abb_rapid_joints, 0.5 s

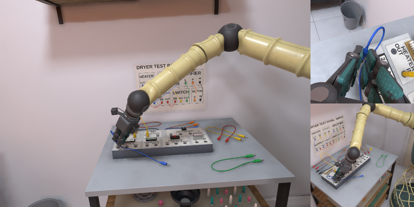R joints 111 10 58 93 73 52 -96, 857 140 91, 56 9 -82, 16 -99 0, 10. Torso joints 530. Camera 176 597 499, 66 -68 -30, -73 -68 -6
MoveAbsJ [111.5,10.0,58.0,93.1,72.7,52.4,-95.9], vmax, fine, tool0;
g_MoveTo 10.1;
Set_torso [529.7];

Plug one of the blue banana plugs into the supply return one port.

MoveAbsJ [110.9,9.7,57.7,92.5,72.2,52.0,-95.7], vmax, fine, tool0;
g_MoveTo 0.0;
